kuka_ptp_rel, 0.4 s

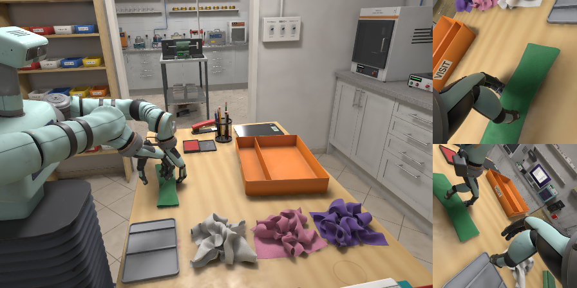R joints 111 86 -88 128 -118 68 -145, 468 -192 1051, 0 0 -100, 94 34 0, 44, tips 13 11 104, 18 68 106, 3 68 105. L joints 86 33 -63 92 107 -108 93, 490 0 934, -41 9 -91, -87 27 42, 44, tips 13 -11 104, 17 -68 105, 4 -67 105. Torso joints 214. Base. Camera 555 -868 1448, 11 90 -41, 99 -13 -3

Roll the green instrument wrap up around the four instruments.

R: GRIP(44.4)
L: PTP_REL {A1 -0.34, A2 1.12, A3 -0.73, A4 4.03, A5 -5.87, A6 1.39, A7 4.53}
